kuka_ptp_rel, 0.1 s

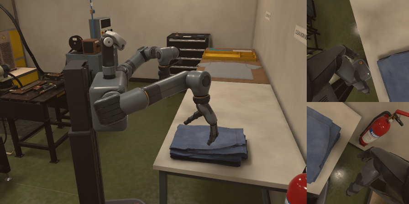R joints 109 112 -92 127 105 -91 64, 430 -354 1075, -40 22 -89, 78 -43 -46, 96, tips 16 -13 122, 29 106 123, 6 107 125, -18 107 121. L joints 86 81 -57 125 -68 100 -23, 361 105 1075, 1 -57 -82, 0 -82 57, 96, tips 17 13 122, 29 -102 125, 6 -107 125, -18 -107 121. Torso joints 591. Base. Camera 181 -1291 1590, 6 93 -37, 100 -8 -2

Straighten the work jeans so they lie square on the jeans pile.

END
